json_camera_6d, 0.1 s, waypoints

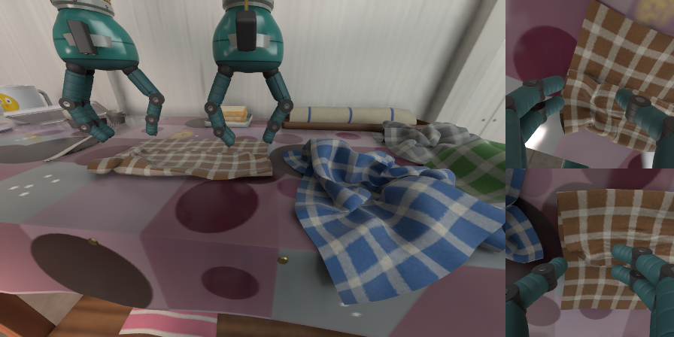R -6 -55 269, -1 88 47, -100 2 -5, 44, tips 0 -31 145, 12 30 147, -12 30 146. L -212 -68 285, 0 88 47, 96 -13 25, 52, tips 0 35 145, 12 -33 146, -12 -34 146. Base. Head 6 29. Camera 925, 0 -88 -48
{"right": {"position": [-0.006, -0.055, 0.269], "rotation": [0.048, 0.473, -0.880, -0.999, 0.017, -0.046], "gripper": 0.044, "thumb": [0.000, -0.031, 0.145], "index": [0.012, 0.030, 0.147], "middle": [-0.012, 0.030, 0.146]}, "left": {"position": [-0.212, -0.068, 0.285], "rotation": [-0.283, -0.455, 0.844, 0.959, -0.133, 0.250], "gripper": 0.052, "thumb": [0.000, 0.035, 0.145], "index": [0.012, -0.033, 0.146], "middle": [-0.012, -0.034, 0.146]}, "base": [0.000, 0.000, 0.000], "head": [0.101, 0.499]}

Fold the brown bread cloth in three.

{"right": {"position": [-0.006, -0.057, 0.272], "rotation": [0.076, 0.473, -0.878, -0.997, 0.031, -0.070], "gripper": 0.045, "thumb": [0.000, -0.031, 0.145], "index": [0.012, 0.029, 0.146], "middle": [-0.012, 0.030, 0.146]}, "left": {"position": [-0.212, -0.069, 0.287], "rotation": [-0.368, -0.441, 0.818, 0.930, -0.173, 0.325], "gripper": 0.052, "thumb": [0.000, 0.035, 0.145], "index": [0.012, -0.033, 0.146], "middle": [-0.012, -0.034, 0.146]}, "base": [0.001, -0.001, 0.000], "head": [0.115, 0.493]}
